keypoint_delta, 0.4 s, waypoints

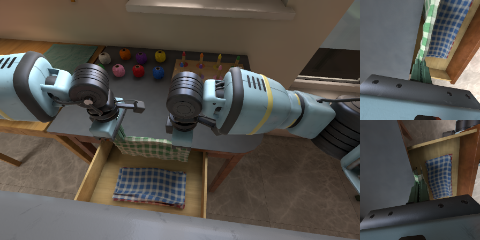R 9 436 222, -1 100 0, -12 0 -99, 2. L -185 436 246, 0 100 -1, -12 -1 -99, 2. Base. Head 7 54. Camera 1251, 0 81 58, 100 0 0

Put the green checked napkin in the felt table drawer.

R495538497499500496500500505 L494538496501500504500500496 B500500500
